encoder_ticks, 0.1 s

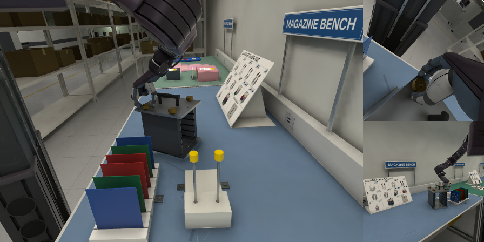R joints 43 39 -83 106 86 -69 -84, 277 -60 181, 1 1 -100, -78 63 0, 33, tips 13 16 105, 20 62 106, 5 62 106, -8 34 56, -18 33 50. Torso joints 928. Base. Camera 78 -677 415, 43 80 -43, 87 -49 -6
2532,2497,1108,3250,3026,1257,1094,33,13,16,105,20,62,106,5,62,106,-8,34,56,-18,33,50,928,0,0,2048

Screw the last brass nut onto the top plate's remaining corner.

2697,2384,904,3180,3110,1172,848,34,13,17,105,20,63,106,5,62,106,-8,34,55,-18,33,50,929,0,0,2048
